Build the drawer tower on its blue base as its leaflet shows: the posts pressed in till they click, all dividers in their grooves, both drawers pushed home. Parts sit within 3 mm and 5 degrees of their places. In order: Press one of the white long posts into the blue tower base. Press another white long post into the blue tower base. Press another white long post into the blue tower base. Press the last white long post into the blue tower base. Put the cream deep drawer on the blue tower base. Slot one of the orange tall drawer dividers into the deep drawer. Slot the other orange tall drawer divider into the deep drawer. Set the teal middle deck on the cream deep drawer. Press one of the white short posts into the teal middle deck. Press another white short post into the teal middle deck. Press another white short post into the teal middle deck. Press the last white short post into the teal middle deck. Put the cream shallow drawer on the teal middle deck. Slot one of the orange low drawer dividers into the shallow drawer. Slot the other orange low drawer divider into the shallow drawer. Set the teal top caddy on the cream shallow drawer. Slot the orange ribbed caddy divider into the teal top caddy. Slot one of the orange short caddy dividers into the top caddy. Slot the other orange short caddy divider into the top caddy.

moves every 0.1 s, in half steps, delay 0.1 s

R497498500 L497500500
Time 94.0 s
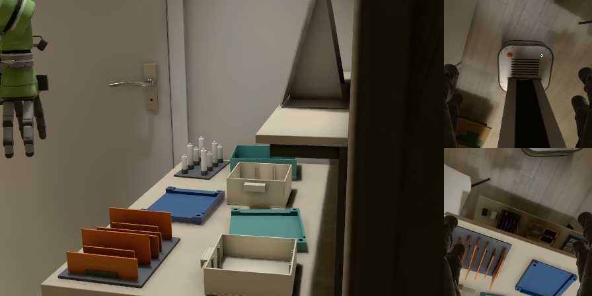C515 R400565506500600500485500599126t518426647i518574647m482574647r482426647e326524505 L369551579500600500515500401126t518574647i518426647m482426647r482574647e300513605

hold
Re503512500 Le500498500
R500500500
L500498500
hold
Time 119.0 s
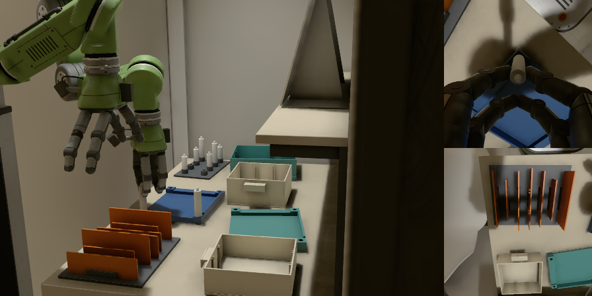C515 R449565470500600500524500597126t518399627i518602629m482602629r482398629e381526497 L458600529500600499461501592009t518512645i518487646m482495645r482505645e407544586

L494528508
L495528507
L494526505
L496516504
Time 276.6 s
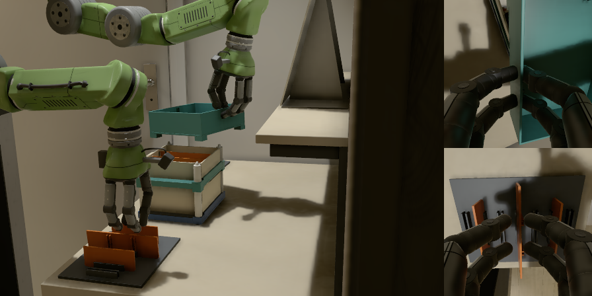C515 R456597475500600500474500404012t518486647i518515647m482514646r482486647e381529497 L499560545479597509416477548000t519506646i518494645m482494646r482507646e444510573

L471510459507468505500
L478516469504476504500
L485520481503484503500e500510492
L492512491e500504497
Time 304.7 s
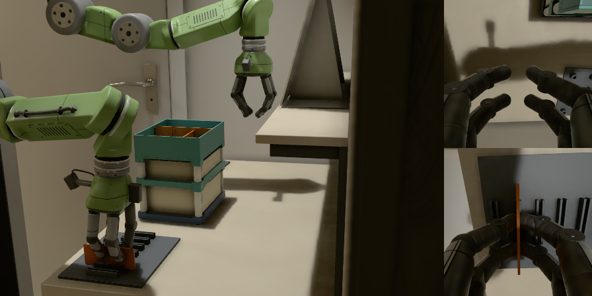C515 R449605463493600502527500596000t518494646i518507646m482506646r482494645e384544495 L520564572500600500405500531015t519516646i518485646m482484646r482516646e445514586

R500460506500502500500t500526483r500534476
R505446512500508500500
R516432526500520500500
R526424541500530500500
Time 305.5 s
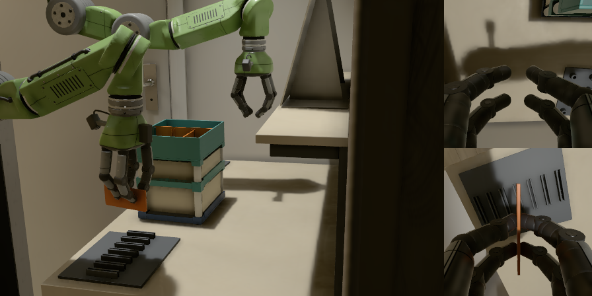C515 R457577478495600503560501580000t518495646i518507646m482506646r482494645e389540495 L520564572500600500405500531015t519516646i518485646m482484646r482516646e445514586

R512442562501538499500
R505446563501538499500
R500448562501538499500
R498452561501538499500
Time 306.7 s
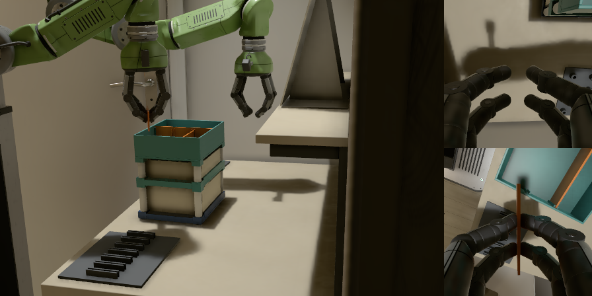C515 R462551515501600505599499511000t518495646i518507646m482506646r482494645e391518501 L520564573500600500405500531015t519516646i518485646m482484646r482516646e445514586

R511480557504538499500
R513486556504538499500e522494515
R511506554501536499500e516502512
R511524552501534499500
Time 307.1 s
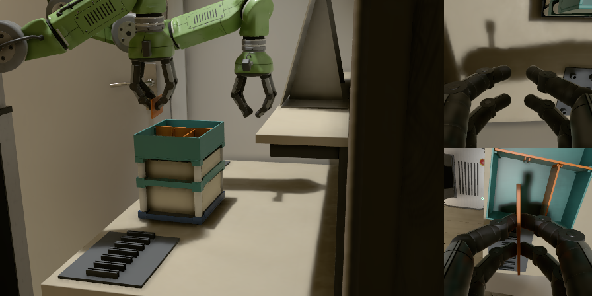C515 R465551528503600505598498481000t518495646i518507646m482506646r482494645e395517504 L520564573500600500405500531015t519516646i518485646m482484646r482516646e445515586

R507536537504526499500
R503538519503514497500
R500528506
R497510500
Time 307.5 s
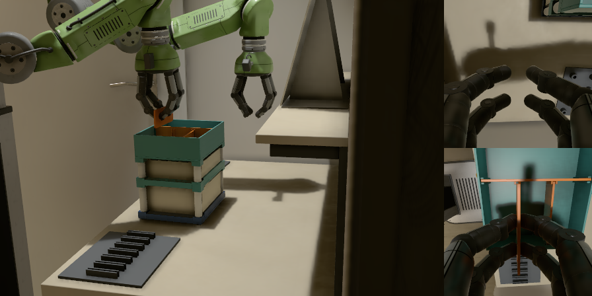C515 R467557532504600506596498472000t518495646i518507646m482506646r482494645e396523505 L520564573500600500405500531015t519516646i518485646m482484646r482516646e445515586

hold
hold
Rt500526484i500462472m500464475
hold
R497502500501500501500
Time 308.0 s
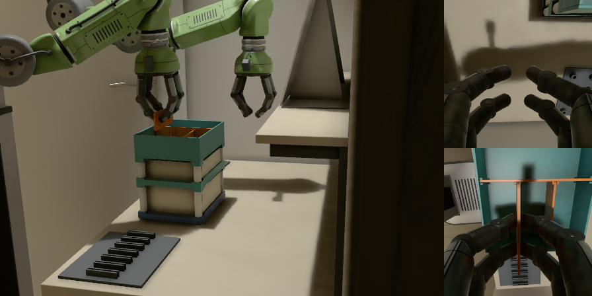C515 R466557532504600507596498472000t518495646i518507646m482506646r482494645e396524505 L520564573500600500405500531015t519516646i518485646m482484646r482516646e445515586

R497510500506500503500
R497516500506498503500
R497514500
R496510501
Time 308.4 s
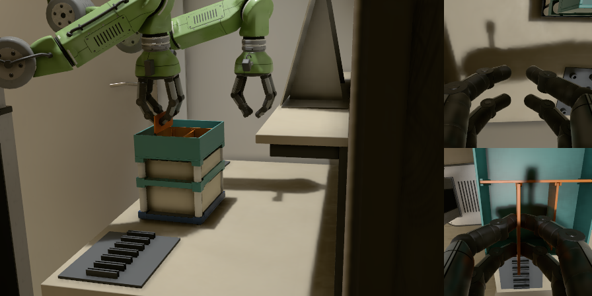C515 R466560532502600509596500473000t518495646i518507646m482506646r482494645e396525505 L520564573500600500405500531015t519516646i518485646m482484646r482516646e445515586

R497508500
R499506499
hold
R499502499
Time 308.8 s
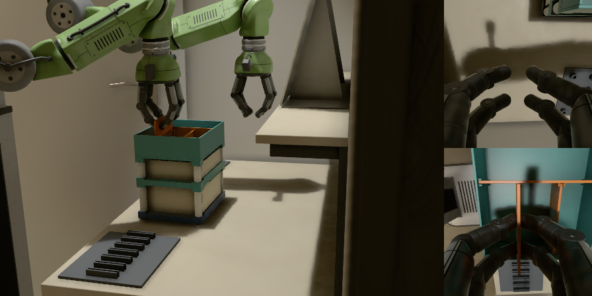C515 R466561532502600509596500473000t518495646i518507646m482506646r482494645e396526505 L520564573500600500405500531015t519516646i518485646m482484646r482516646e445515586

R501502499
R501502499
R501502499
R501502499
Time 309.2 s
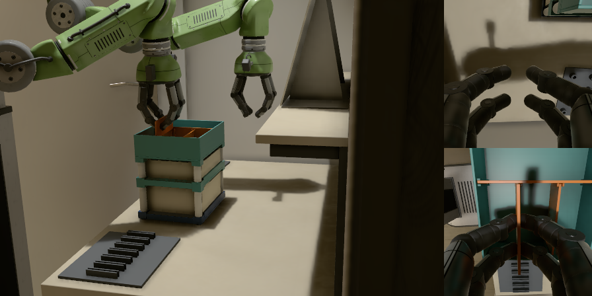C515 R467561532502599510596500473000t518495646i518507646m482506646r482494645e396526505 L520564573500600500405500531015t519516646i518485646m482484646r482516646e445515586

R501504499
R499506499500502500500
R496508501
R496510501
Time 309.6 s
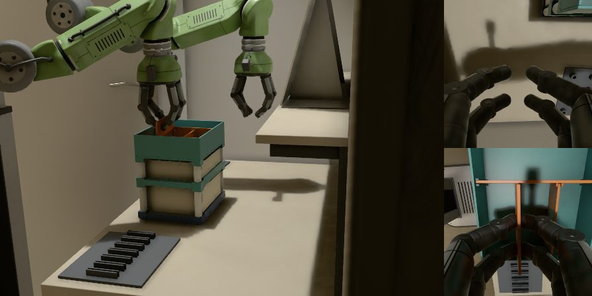C515 R467562532503599511596500472000t518495646i518507646m482506646r482494645e396527505 L520564572500600500405500531015t519516646i518485646m482484646r482516646e445515586

R496508501
hold
hold
R496498501
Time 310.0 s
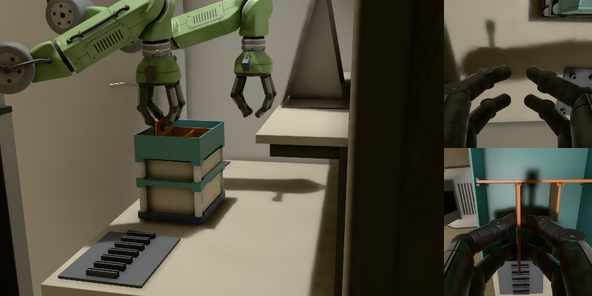C515 R467562532503599511596500472000t518495646i518507646m482506646r482494645e396527505 L520564572500600500405500531015t519516646i518485646m482484646r482516646e445515586

R496492501
hold
R499500501
R496502501
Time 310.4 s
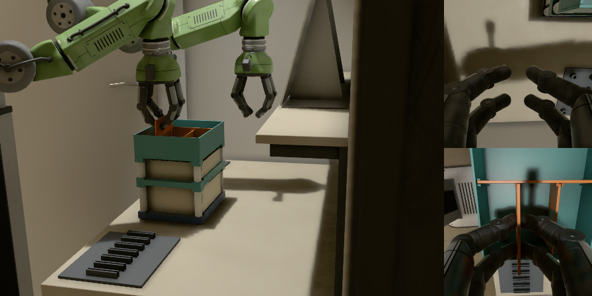C515 R466561532502599510596501472000t518495646i518507646m482506646r482494645e396526505 L520564573500600500405500531015t519516646i518485646m482484646r482516646e445515586

R493502501
R492502500
R493502501
hold
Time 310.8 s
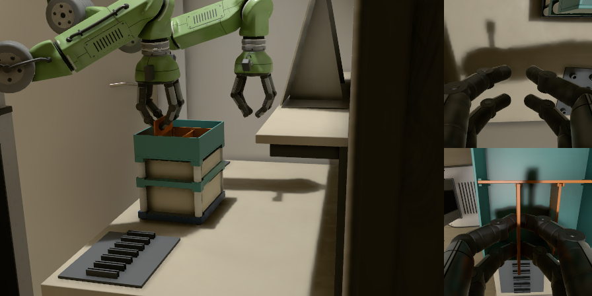C515 R466561533503599510596500472000t518495646i518507646m482506646r482494645e395527505 L520564573500600500405500531015t519516646i518485646m482484646r482516646e445515586

hold
R499502499
R503502497
R504504496
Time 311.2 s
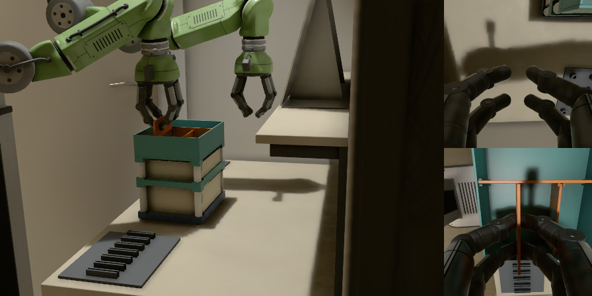C515 R466561533502599510596501472000t518495646i518507646m482506646r482494645e396527505 L520564573500600500405500531015t519516646i518485646m482484646r482516646e445515586

R504504496
R503508497
R499512499
hold
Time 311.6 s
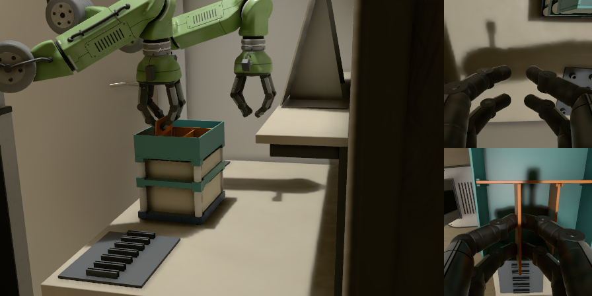C515 R467561532503599510596500472000t518495646i518507646m482506646r482494645e396527505 L519564573500600500405500531015t519516646i518485646m482484646r482516646e445515586

hold
hold
R497508500
R497504500496500501500
R497498500496498501500
